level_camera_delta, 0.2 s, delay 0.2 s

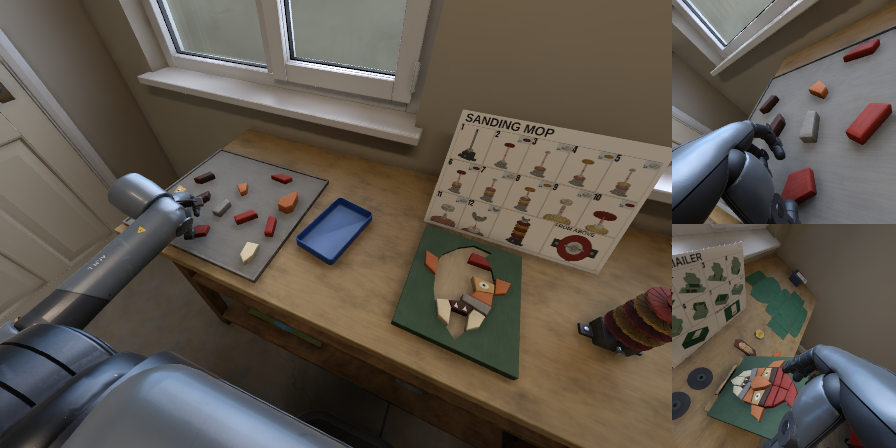R 707 161 108, -24 97 -4, 85 19 -49, 96, tips 17 -13 122, 29 106 123, 6 107 125, -18 107 121. L -377 521 465, 0 100 0, 31 0 -95, 30, tips 17 -14 109, 27 -79 109, 6 -44 75, -13 -40 66. Base. Head 22 48. Camera 1342, 0 74 67, 100 0 0

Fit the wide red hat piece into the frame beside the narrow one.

R500500500t500500500 L500527500500500500491t500494499i499509500m500500500r500500500 B500500500 E500500
